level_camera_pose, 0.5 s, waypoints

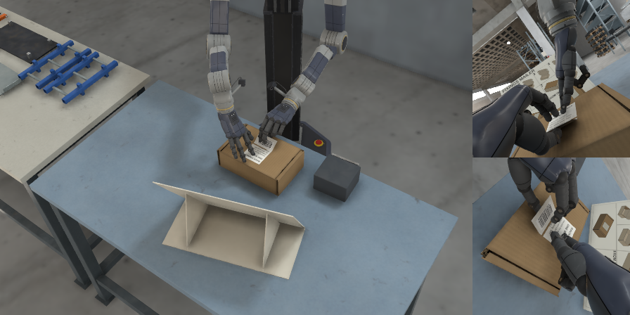R -120 1335 1306, -36 92 12, 67 35 -65, 0, tips 56 103 74, 27 145 95, 6 36 72, -17 145 98, -39 121 88. L 9 1331 1298, -40 76 -51, 40 65 65, 19, tips 15 -30 123, 24 -64 126, 7 -64 125, -10 -40 66, -21 -39 59. Base. Camera 2284, -5 74 67, 100 7 0
R470834577464592512567535435000t500500500i500500500m500500500r500500500l500500500 L502833575460576449540565565019t500500500i500500500m500500500r500500500l500500500 B500500500

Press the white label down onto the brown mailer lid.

R470835577461591515566538435000i499499502l500501499 L506832579460577450541564565029t498511503
